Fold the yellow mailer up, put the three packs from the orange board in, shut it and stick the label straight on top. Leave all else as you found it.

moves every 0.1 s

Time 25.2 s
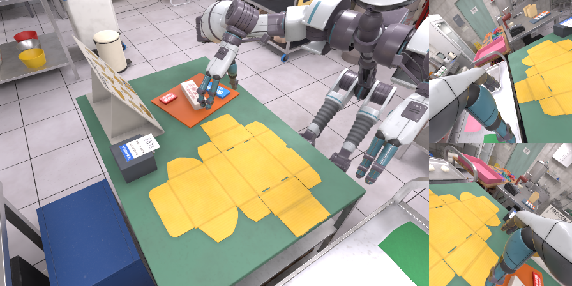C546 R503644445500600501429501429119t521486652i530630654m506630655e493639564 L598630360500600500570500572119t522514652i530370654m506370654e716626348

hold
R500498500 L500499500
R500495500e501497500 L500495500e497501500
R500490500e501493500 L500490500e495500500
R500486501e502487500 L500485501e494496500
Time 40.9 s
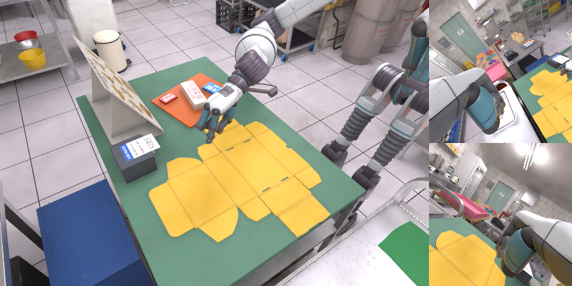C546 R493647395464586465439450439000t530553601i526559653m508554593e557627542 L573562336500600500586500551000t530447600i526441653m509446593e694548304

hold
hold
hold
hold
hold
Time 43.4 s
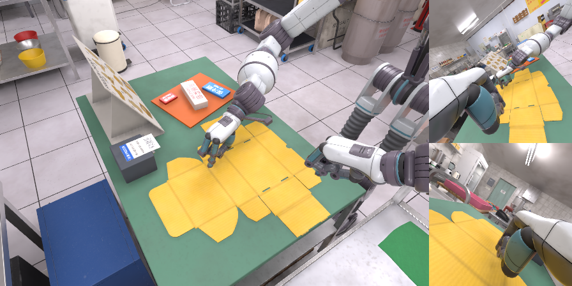C546 R493675395465587465438450439000t530553601i526559653m508554593e567638539 L562637352479595522574530440000t530447600i526441653m509446593e702584309

R500506500 L494540508501518505500e479528508
R500506500 L494541507501518504500e477529510
R499506500 L494544506501515504500e478530511
R499505500 L495547504500511503500e481527512
R500506500 L498548503500506501500e487524511
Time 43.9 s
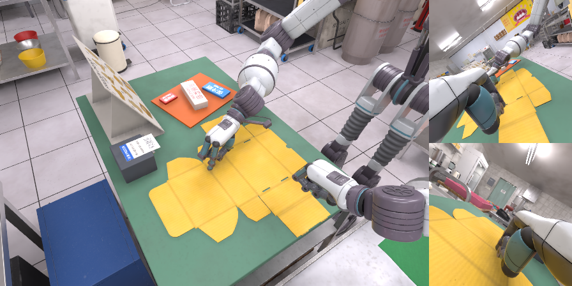C546 R493678395465587465438450439000t530553601i526559653m508554593e568640539 L559660356479593530554536424000t530447600i526441653m509446593e691599314

R500505500 L499543501e492520509
R501507500 L501536501e495516507
R501506500 L501527500499500500500e497511506
R500505500 L499518499
R500508500i499501500 L500518500
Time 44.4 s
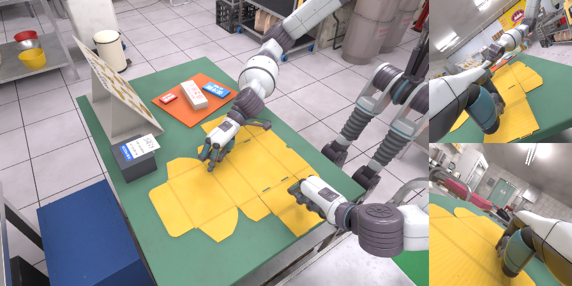C546 R493680395464586464439450439000t530553601i526559653m508554593e569640538 L559675356480593530553536423000t530447600i526441653m509446593e688607318

R500510500 L500518500
R500511500i499501500 L499514500
R499511500i499502501 L499510500
Li499498501
R498511499i499500500
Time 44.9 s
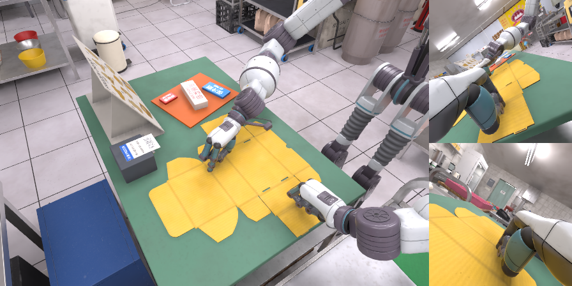C546 R494680396464586464439449439000t530554600i525562654m508554593e570641538 L559679356479593530553537424000t530447600i526441653m509446593e688610320

Ri500498499 Li499498501
R497511498 L498509500i500499500
R497514498 L498513500
R497517499i501495499 L498518501i500501500
R500517505i501494498 L500519504
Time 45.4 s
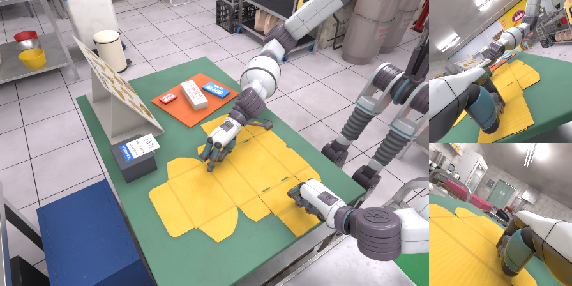C546 R494681396464585463439448440000t530554600i525566655m508554593e570642538 L559678356478593531553537424000t530446600i526440654m509446593e687610320

R503517511i501492498 L502519507
R505516516i502488496 L504519512
R505514520i502483495e503499520 L506519516e505502499
R506513523i503478494 L506518517
R506512522i504474493 L506518516
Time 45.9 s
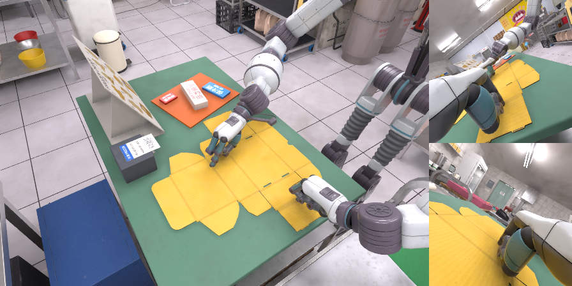C546 R499682404463585463440448440000t530554600i523577658m508554593e574642547 L561679360478593531553538424000t530446600i525437655m509446593e690610319

R506512521i505472492 L505518515i501504499
R506512518i505472491 L505518514i501505498
R504513512i505471491 L504518511i501506498
Ri504469490 Li501504499
Ri503468489
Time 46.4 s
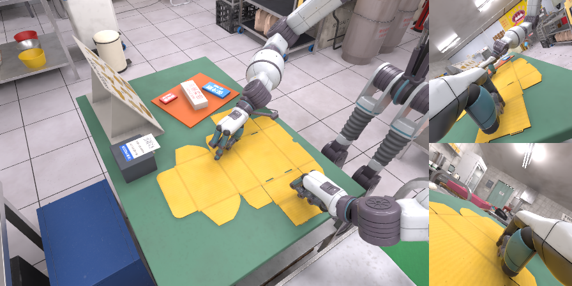C546 R501681410463585463439447440000t530554600i526572657m508554593e577642554 L563679363478593531553538424000t530446600i526439654m509446593e692610319

R500514501i503469489
Ri503474490 Li501504499
R501514501i503472489 Li501505498
R501504502i505472489 L501520503
R500493500i505471488 L501523503i501506498
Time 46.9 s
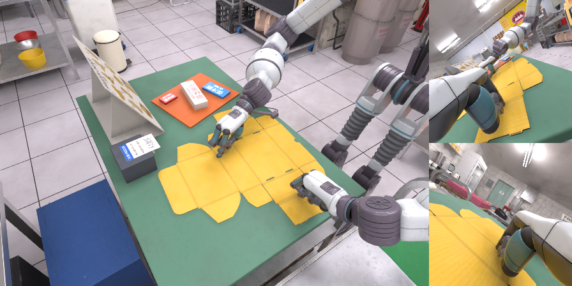C546 R502680411464586464439449440000t530553600i526557653m508554593e576641554 L563679364478592531553538424000t530446600i526439654m509446593e692610319

R494480490504500496500
R485469477506501494500i505479489e463475478 Li501507498
R476469464509502491500i501496498e456470460
R471480457511503489500i500502501e458472445
R469483453512503488500i499504502 Li501505499
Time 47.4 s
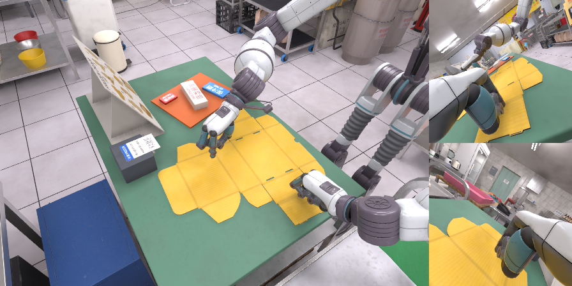C546 R492667397475594476431465437000t530553600i527554651m508554593e559631540 L563679364478593531553538424000t530446600i526440654m509446593e692610319

R471485455511503488500i499505502
R476487462509503490500t500502499i499504501
R482492472507502493500 Li501506498
R490497485
R496501495502500499500i500502501 Li501508497
